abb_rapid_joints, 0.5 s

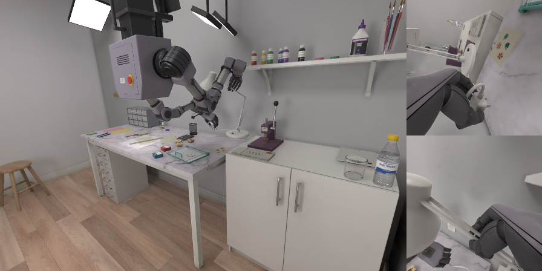R joints 46 -15 95 24 -96 9, 634 -30 1185, -3 55 -84, 93 31 17, 0, tips 12 39 122, 21 55 125, 5 49 123, -11 54 122, -32 66 109. L joints 29 -4 75 33 -71 -99, 651 148 888, 57 4 -82, -7 100 0, 31, tips 15 -22 124, 22 -69 125, 5 -69 126, -12 -63 122, -32 -64 110. Torso joints 594. Base. Camera -498 -916 1270, 67 69 -28, 71 -70 -5
T_ROB_R: MoveAbsJ [46.1,-15.0,94.9,23.8,-96.2,9.4], vmax, fine, tool0;
T_ROB_R: g_MoveTo 0.0;
T_ROB_R: Set_thumb [12.4,38.8,122.2];
T_ROB_R: Set_index [21.1,54.6,125.5];
T_ROB_R: Set_middle [5.0,48.6,122.6];
T_ROB_R: Set_ring [-11.4,54.4,122.3];
T_ROB_R: Set_little [-32.0,65.9,109.2];
T_ROB_L: MoveAbsJ [28.5,-3.6,75.4,33.3,-70.7,-98.8], vmax, fine, tool0;
T_ROB_L: g_MoveTo 31.2;
T_ROB_L: Set_thumb [15.2,-22.5,124.3];
T_ROB_L: Set_index [22.4,-68.8,125.5];
T_ROB_L: Set_middle [5.0,-68.6,125.6];
T_ROB_L: Set_ring [-12.2,-62.8,121.6];
T_ROB_L: Set_little [-31.5,-63.6,109.6];
Set_torso [593.8];
Set_base [0.0,0.0,0.0];

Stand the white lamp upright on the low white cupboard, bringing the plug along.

T_ROB_R: MoveAbsJ [47.1,-15.1,94.2,23.3,-96.6,9.4], vmax, fine, tool0;
T_ROB_R: Set_thumb [19.3,71.4,105.4];
T_ROB_R: Set_index [19.2,31.6,114.8];
T_ROB_R: Set_middle [5.0,44.5,120.4];
T_ROB_R: Set_ring [-11.3,47.8,119.5];
T_ROB_R: Set_little [-31.7,63.5,108.9];
T_ROB_L: MoveAbsJ [28.9,-3.4,75.1,33.4,-70.7,-98.9], vmax, fine, tool0;
T_ROB_L: g_MoveTo 16.2;
T_ROB_L: Set_thumb [16.3,-37.6,121.3];
T_ROB_L: Set_index [21.4,-60.0,123.3];
T_ROB_L: Set_middle [5.0,-62.8,123.5];
T_ROB_L: Set_ring [-12.7,-63.5,121.6];
T_ROB_L: Set_little [-31.7,-64.2,109.6];
Set_base [-82.6,-105.1,-3.0];
